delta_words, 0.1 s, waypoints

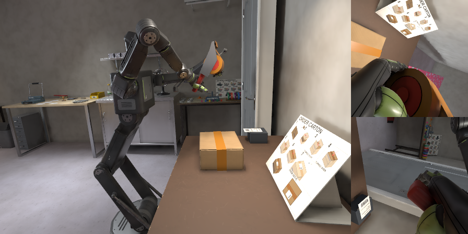R 173 156 1255, 81 58 2, -8 7 99, 96, tips 15 -36 106, 21 123 110, 4 125 110, -12 126 107, -29 120 89. L 229 -1 1239, -37 -23 -90, -43 -82 38, 96, tips 14 9 123, 22 -111 122, 4 -106 125, -13 -104 122, -28 -99 105. Base. Camera 528, -2 23 97, 100 7 0

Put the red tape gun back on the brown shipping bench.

R left 35 up 23 away 10 tipaway 0t501500501i500507497m500505498r500505497l499504496 L left 1 away 1 tipaway 0 close 9t502466501i496535506m501522500r501509502 B500500500
